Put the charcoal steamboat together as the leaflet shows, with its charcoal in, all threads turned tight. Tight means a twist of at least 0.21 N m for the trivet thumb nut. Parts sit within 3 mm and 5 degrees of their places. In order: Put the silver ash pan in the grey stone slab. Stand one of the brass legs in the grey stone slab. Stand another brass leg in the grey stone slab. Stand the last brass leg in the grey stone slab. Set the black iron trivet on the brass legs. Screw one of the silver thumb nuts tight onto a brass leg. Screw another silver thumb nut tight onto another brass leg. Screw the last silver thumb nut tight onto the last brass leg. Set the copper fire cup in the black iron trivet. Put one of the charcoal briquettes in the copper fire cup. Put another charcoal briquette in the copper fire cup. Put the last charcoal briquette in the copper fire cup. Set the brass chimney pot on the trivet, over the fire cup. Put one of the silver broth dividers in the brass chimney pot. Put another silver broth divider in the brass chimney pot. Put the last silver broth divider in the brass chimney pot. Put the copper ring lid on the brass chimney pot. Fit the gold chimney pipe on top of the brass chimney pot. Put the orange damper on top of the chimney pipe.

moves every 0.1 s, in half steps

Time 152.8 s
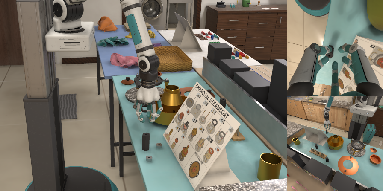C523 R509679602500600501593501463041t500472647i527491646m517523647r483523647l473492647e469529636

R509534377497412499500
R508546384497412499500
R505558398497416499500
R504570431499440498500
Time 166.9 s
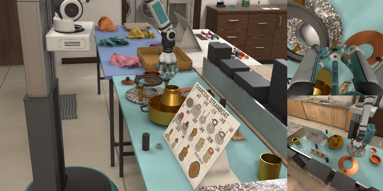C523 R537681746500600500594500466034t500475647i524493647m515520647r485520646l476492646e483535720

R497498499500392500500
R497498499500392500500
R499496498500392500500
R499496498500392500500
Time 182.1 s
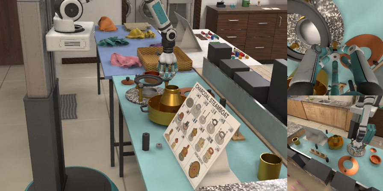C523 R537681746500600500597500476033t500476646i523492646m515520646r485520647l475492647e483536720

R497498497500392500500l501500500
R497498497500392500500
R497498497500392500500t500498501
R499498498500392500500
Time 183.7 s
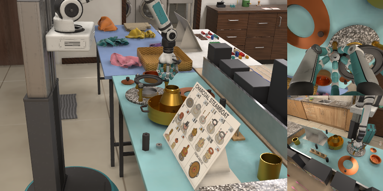C523 R537682746500600500402500521033t500475647i524492647m514520646r485520647l476492647e484536720

R498498496500392500500
R499498498500420500500
R499498498500462500500
R497498499
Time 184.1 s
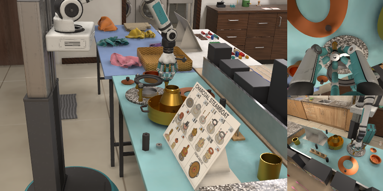C523 R537682746500600499403500475034t500475647i524492647m515520646r485520647l476492647e484536720

hold
Rr500501500
hold
Rt500503500i497501500m499499500r502498500l502501500
R499500498t500506500i494502500m498497500r503496500l505502500
R499502498r503496500
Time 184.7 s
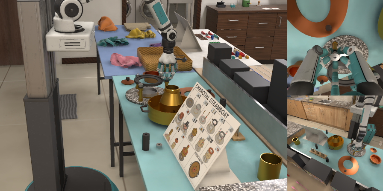C523 R537682746500600500403500475028t500479647i521493647m514519646r487518647l479493647e484536720

Rt500506500i494502500m497496500r503496500l505501500
R497498497502510499500t500501500i494502500r501499500l505501500
R497498497502548499500i494502499m497496500l501500500
R497500497500586500500t500505498i496502498m498498499r503496498l504501498
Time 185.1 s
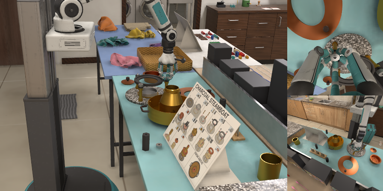C523 R537682746500600500400500498025t500480648i517493648m512516647r488517647l481494648e484536720

R497500499500604500500t500509496i492504494m496495496r505491495l508503495
R497498499500608500500t500511495i488506493m494492494r508487493l514504493
R497498499500608500500i488506492m493492494
R499498498500608500500t500510495r507487493l513502493
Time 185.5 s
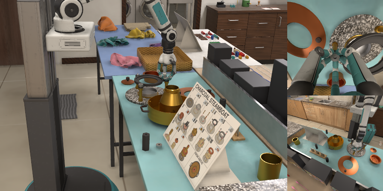C523 R537682746500600500428500569022t500482647i516494647m511515646r489517647l482495647e484536720

R499498498500608500500r506487493
R499498498500610500500i489506493
R499498498500608500500
R499498498500608500500
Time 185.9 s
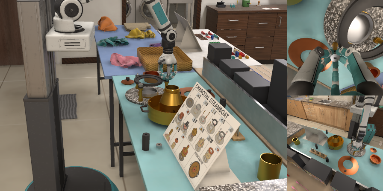C523 R537682746500600500489500599022t500482647i516494646m511516646r489517647l482495646e484536720

R499496498500608500500
R499498498500608500500r505486493
R499498498500608500500
R499496498501610497500
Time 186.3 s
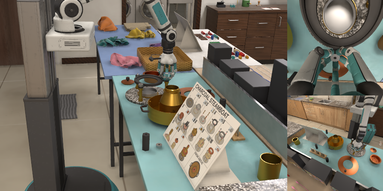C523 R537682746500600500563500578022t500482647i516494646m511515646r489517647l482495646e484536721

R501498497501610497500
R501498497500608500500i489507494r504486493l513501494
R500498496500608500500
R500498496502608499500
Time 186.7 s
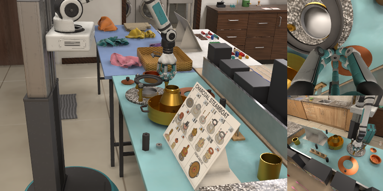C523 R537682746500600500600500499022t500482647i517494647m512515646r489517647l482494646e484536721

R498498496502608499500
R500498496500610500500
R498498496500610500500
R498498496499608498500
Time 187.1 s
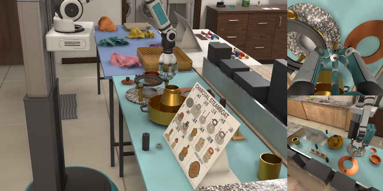C523 R537682746500600500569500428022t500481647i517494647m511515646r488516647l482494647e484536721

R498498494499608498500
R498498494500608500500
R498498494502608499500
R498498494500608500500
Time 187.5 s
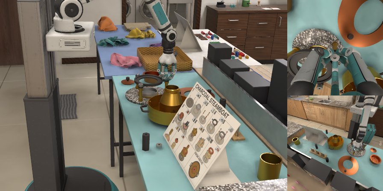C523 R537682746500600500497500400022t500481647i517494647m511515646r488516647l482494647e484536721

R496498495500608500500i490508493m495493496r504486493l513503493
R497498497500608500500
R497498497500608500500
R497498497500578500500
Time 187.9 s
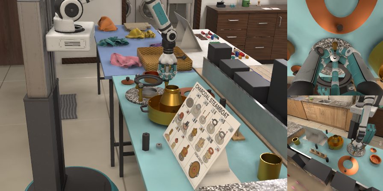C523 R537682746500600500434500425022t500481647i517495646m510516646r489516647l482494647e484536720

R497498497500534500500
R497498497499508498500
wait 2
R497498497500500500500t500509495i491506494m496493496r504489494l512503493
R497496497t500504498i496503498m498497499r501494498l506501498
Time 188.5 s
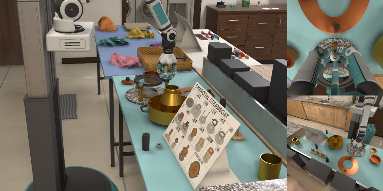C523 R537682746500600500424500436022t500481647i517494646m511515646r489516646l482494647e484536721

R497494497t500499500i501500500m500501500r500500501l500500501
R497494497500494500500r500501500l499500500
R497494499500456500500m500501500r499501500
R497494499500416500500t500500499i500500499m501501500r499502500l499500499
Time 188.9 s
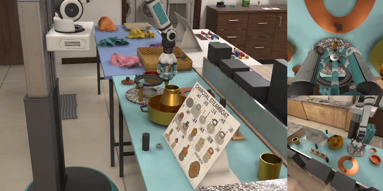C523 R537682746500600499439499421025t500479648i519494647m511517646r488516647l480493647e484536721

R497494497500396500500t500499500i501499500m502501500r499503500l498500500
R499496498500394500500t500494499i505498499m504504499r497505499l495499499
R499498498500394500500i505497499m503504500r498503500
R499498498500392500500t500496499m502502500r498502500l498499499
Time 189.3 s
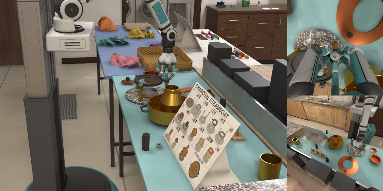C523 R537682746500600499512499401034t500474647i523492646m514520646r486520646l477492646e483536721

R499498498502392499500t500499500i502499501m501500501
R499498498502394499500t500501500i500500501l499500501
R498498496500394500500
R497498499500394500500
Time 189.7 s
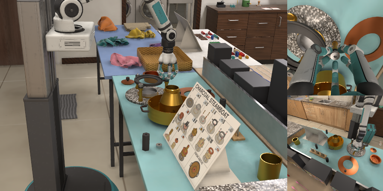C523 R537682746500600500579499438034t500474646i524492647m515520647r486520646l476492646e483536720

R497498499500392500500
R499498498500392500500
R498498496500394500500
R497498497500394500500
